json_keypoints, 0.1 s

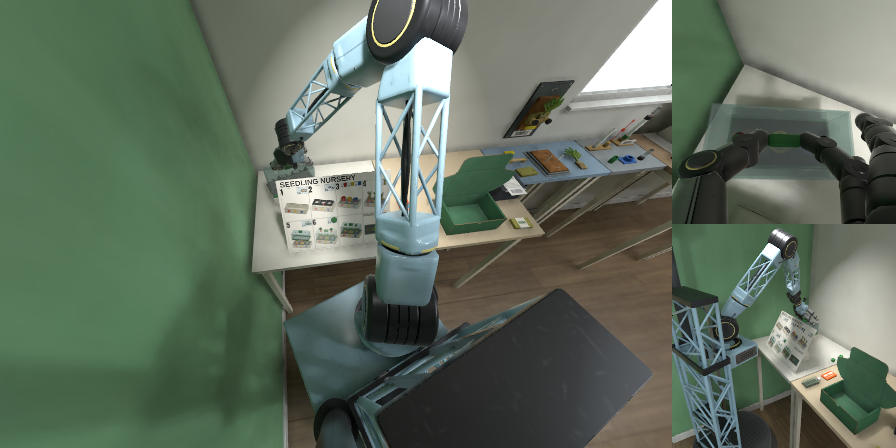R 795 0 169, 54 -2 -84, 1 -100 4, 34, tips 0 -30 175, 30 94 176, 0 28 178, -30 98 175. Base. Camera 4 171 843, 51 -26 -82, -46 -89 0
{"arm": {"points": [730.3, 2.8, 270.4, 794.5, 27.1, 168.3, 795.3, -27.3, 170.4], "thumb": [0.0, -29.9, 175.2], "index": [30.3, 94.3, 176.2], "middle": [0.0, 27.8, 177.8], "ring": [-30.3, 97.9, 175.2]}, "base": [0.0, 0.0, 0.000]}

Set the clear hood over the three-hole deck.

{"arm": {"points": [730.2, 2.0, 269.2, 794.6, 26.3, 167.4, 795.4, -26.6, 169.0], "thumb": [0.0, -30.9, 175.2], "index": [30.3, 94.2, 176.2], "middle": [0.0, 28.8, 177.8], "ring": [-30.3, 96.9, 175.2]}}
